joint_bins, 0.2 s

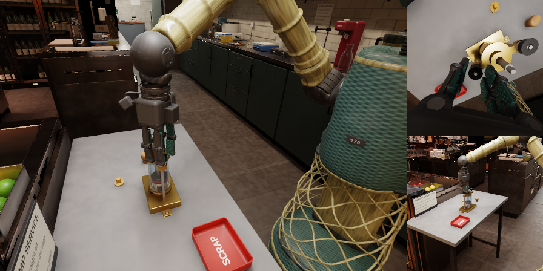R joints 141 15 20 84 -27 -64 -100, 838 -209 184, 0 -1 -100, -86 -50 1, 36. Torso joints 482. Base. Camera 1037 231 496, -53 -70 -48, -81 59 3

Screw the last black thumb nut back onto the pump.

130 128 129 126 129 125 127 81 128 128 128 128
